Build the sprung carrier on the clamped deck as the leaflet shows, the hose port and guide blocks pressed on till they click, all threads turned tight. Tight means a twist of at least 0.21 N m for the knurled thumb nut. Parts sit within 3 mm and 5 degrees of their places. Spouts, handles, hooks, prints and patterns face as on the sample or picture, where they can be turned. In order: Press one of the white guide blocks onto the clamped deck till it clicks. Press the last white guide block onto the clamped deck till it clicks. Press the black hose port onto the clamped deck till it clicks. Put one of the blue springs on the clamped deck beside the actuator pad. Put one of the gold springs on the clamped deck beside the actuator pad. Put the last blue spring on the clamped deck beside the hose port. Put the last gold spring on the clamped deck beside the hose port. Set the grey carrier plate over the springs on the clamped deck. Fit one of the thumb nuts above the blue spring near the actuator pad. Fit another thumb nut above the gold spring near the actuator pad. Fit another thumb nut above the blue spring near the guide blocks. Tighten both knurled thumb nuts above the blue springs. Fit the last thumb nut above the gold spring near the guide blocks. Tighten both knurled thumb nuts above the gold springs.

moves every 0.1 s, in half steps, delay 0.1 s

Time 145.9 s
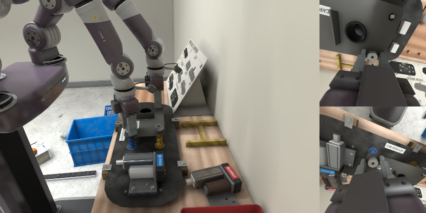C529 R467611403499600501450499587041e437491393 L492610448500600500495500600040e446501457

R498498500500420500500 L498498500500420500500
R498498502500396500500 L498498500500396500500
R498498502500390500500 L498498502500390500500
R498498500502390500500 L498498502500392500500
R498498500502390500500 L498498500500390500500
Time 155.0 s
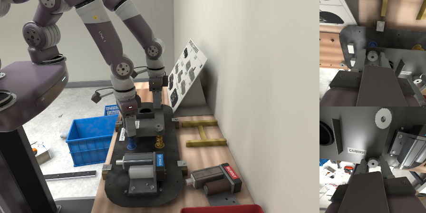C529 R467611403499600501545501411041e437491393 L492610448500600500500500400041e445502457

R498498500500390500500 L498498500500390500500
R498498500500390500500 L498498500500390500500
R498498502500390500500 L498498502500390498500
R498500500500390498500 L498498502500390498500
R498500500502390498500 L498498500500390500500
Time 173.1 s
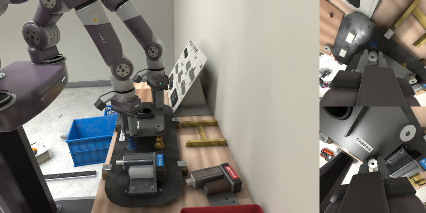C529 R466612403499600500573501432028e437492393 L492611448500600500534500406028e446502457

R500498502500606500500 L498500500500606500500
R502498500500606500500 L498500500498604500500
R502498500500604500500 L498500500498604500500
R502498500500604500500 L498500502500604500500
R502498500500606500500 L498500502500606500500
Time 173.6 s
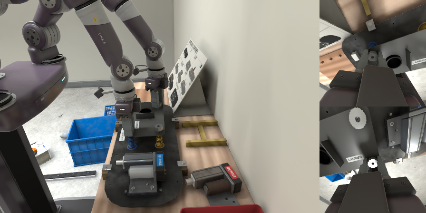C529 R466612403499600501493501400028e437492393 L492611448500600500448500415028e446502457

R500498500498606500500 L498500502500606500500
R500500500498604502500 L498500502500604500500
R500500500500590502500 L498500502500590500500
R500498500500552500500 L498500500500552500500
hold
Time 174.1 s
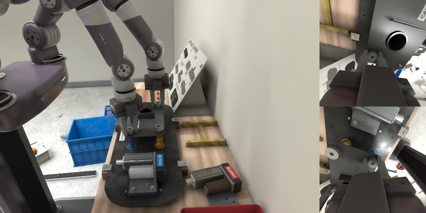C529 R467612403498600501411499455028e437492393 L492611449500600500400500501028e446502457

hold
R500498502500502500514 L498498500500504500514
hold
L498498500
hold
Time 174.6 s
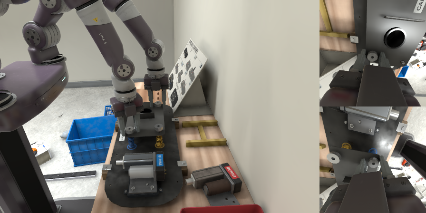C529 R467612403498600501408499461042e437492393 L492611449500600500400500508041e446502457

hold
hold
Re492506498 L498480502500498500500
L492462508500496500500
L468462534500488500500
R498498500 L445472559500480500500
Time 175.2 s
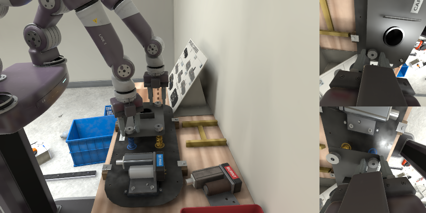C529 R467612403498600501408499461042e436493392 L492608449500600500400500508041e444500458

L434488573500478500500
L428496580500476500500
L426498581500476502500
L426500581502476502500
L428510580502474500500
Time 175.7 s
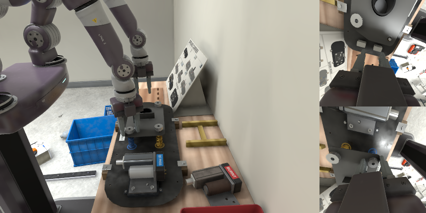C529 R467612403498600501408499461042e436493392 L475604468501600499401501487041e434489469

L432522575502474500500
L445546559502478502500
L462566541502480502500
L478570524502482500500
L490558510502486500500
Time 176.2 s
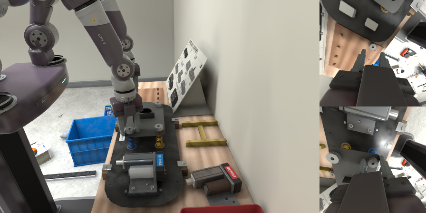C529 R467612403498600501408499461042e436493392 L460614486500600499406500466041e433492480

L495540503502490500500
L496524501
L498512500500498498500
hold
hold
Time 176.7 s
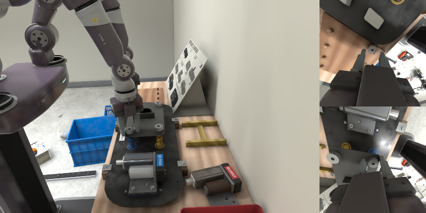C529 R467612403498600501408499461042e436493392 L458624487500600500409500459041e438500482

hold
hold
L500514498500510500500
L501532496500518500500
L501536496500512500500
L500530498
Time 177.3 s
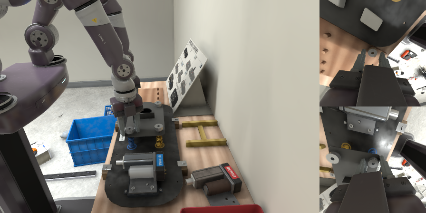C529 R467612403498600501408499461042e436493392 L459629487500600500406500466041e440503482

L498516498
hold
hold
L498498500
L498498500500500500460
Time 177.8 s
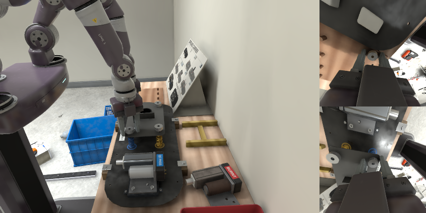C529 R467612403498600501408499461042e436493392 L459632486500600500406500466041e441507482

hold
hold
hold
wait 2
R498484500500496498500 L498480500500494500500
R498472500500492498500 L498460500500484500500
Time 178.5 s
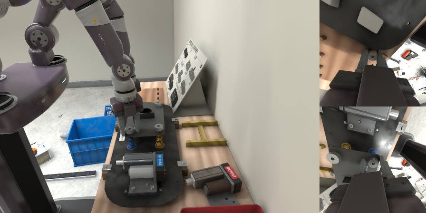C529 R467612403498600501408499461042e436493392 L459632487500600500406500466028e441507482

R498466498500480500500 L498446498500474500500
R500468498500470500500 L498440498500466500500
R509470498500464500500 L500438498500464500500
R513472499500462500500 L500438498500464500500
R517474498500462500500 L501438496500464500500
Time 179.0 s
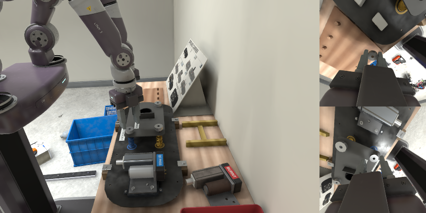C529 R468605403499600501418500443042e432488391 L459618486500600500417500444028e435495481

R519478498498464500500 L499438496500462500500
R523484499498464500500 L499438496500462500500
R527488500500464500500 L499438494500464502500
R527492498500464500500 L500440492500464502500
R529492498500464498500 L502440492500464500500
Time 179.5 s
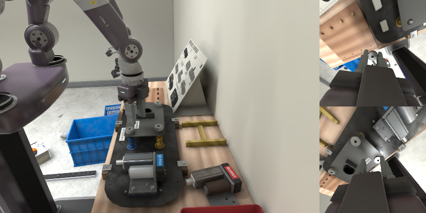C529 R475599403499600500446500416042e433487390 L459600485500600500445500417028e425483478

R529496498500462498500 L502438492500464500500
R527498498500462500500 L500438490500464500500
R529498498500464500500 L501440486500464500500
R529498498500464498500 L502440484500462502500
R529502498500464498500 L502442482498462502500
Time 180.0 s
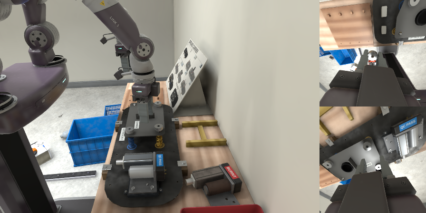C529 R483599403499600500479500402042e437490390 L460583482501600501477501403028e415474475

R527502500500464500500 L505444479498464500500
R527504500500464498500 L506444473500464500500
R525506500500466498500 L506450466500464500500
R519510498500472498500 L508462457500462500500
R509514498500482500500 L512476447500462500500
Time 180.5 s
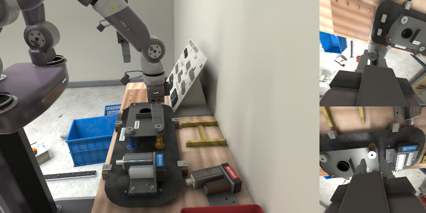C529 R491600403500600501512501401042e441494390 L462569475501600501512501401028e407469472

R502510498 L513492443498464500500
L511508445498464500500
R498498500500500498500 L510524449498462500500
L508536455498462500500
L509544463500464500500
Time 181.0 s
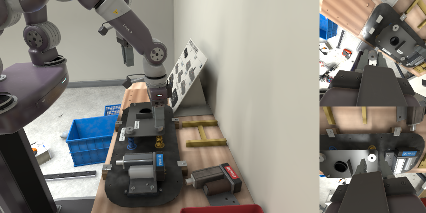C529 R492602403500600501517501402042e443496390 L466571461500600501546501411028e410470467

L505552470500464500500
L503556478498464498500
L501558486498462498500
L500560490500462500500
L500560492500464500500
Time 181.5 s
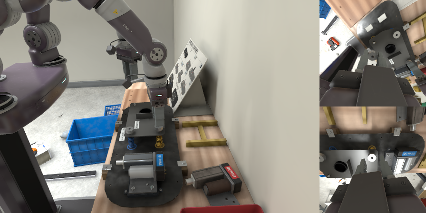C529 R492602403500600501517501402042e443496390 L467585454500600501574501433028e419476463

L499556496500466498500
L497552497500468498500
L498540500500478498500
L498526500498488500500
L498510500
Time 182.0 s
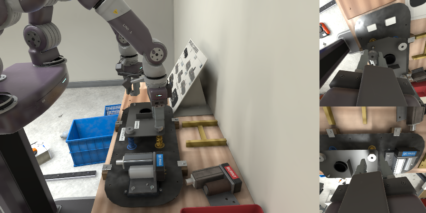C529 R492602403500600501517501402042e443496390 L467599453499600501589501455028e428484460

L498500502500498498500
L498498502
hold
hold
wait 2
R497516503 L498514498
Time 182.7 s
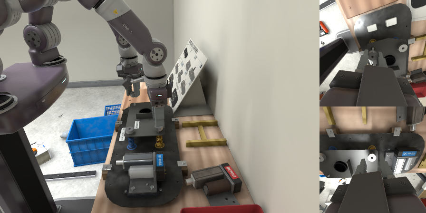C529 R492602403500600501517501402042e443496390 L467600453500600501590500456028e429485460

R496534507 L499530496
R499538506 L498534498
R500530502 L498530500
R496518499 L498520500498500500500
R498504500498500500500 L496510499
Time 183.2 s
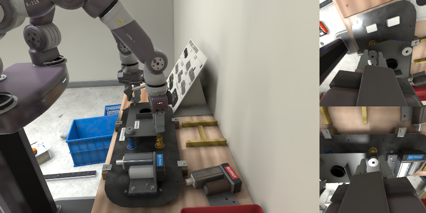C529 R492610404500600501517501402042e445501392 L468607453500600501590500456028e433489459

L496504499
R498498500500500500500 L498504500
hold
hold
hold
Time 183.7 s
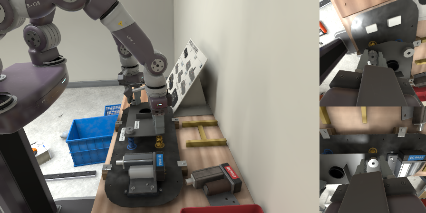C529 R492611404500600500517500401042e446501392 L467609453500600500590500456028e434491459

R498498500500500500475
hold
hold
hold
R500498502500524500500 L498504500500524500500
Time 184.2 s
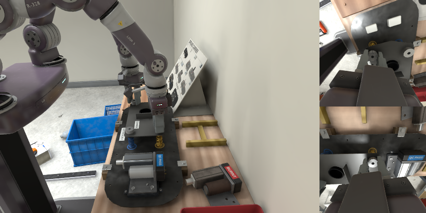C529 R492611403500600500517500401028e446501392 L467609453500600500590500456028e434491459

R500498502500566500500 L498504500500568500500
R500498502500596498500 L498504500500598500500
R500498502500608498500 L498504500500608500500
R500498502500608498500 L498504500500608500500
R500498502500608498500 L498504500500608500500
